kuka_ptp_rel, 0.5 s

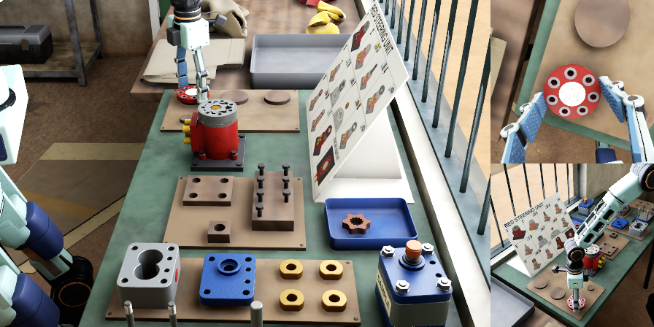R joints -36 48 0 92 0 39 14, 465 319 858, 0 0 -100, 37 -93 0, 81. Torso joints 400. Base. Camera 314 -1095 1527, 16 83 -53, 98 -21 -2

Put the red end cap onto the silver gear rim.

PTP_REL {A1 0.07, A2 -1.94, A3 0.02, A4 0.36, A5 -0.03, A6 1.55, A7 -0.02}
GRIP(70.2)
